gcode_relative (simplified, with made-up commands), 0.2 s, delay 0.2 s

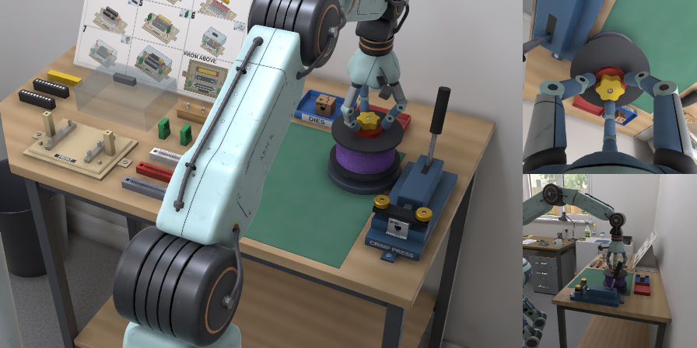R 585 -259 131, 0 0 -100, 33 94 0, 49, tips 0 -32 146, 28 16 146, -28 16 147. Base. Camera -693 -142 1024, 78 5 -63, 6 -100 0

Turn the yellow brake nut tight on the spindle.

G91 G1 X0.0 Y0.0 Z0.0 A0.0 B0.0 C-1.4 S30.4
M100 (thumb) 0.0 12.6 0.0
M100 (index) -10.1 -6.1 0.1
M100 (middle) 10.1 -6.1 0.1
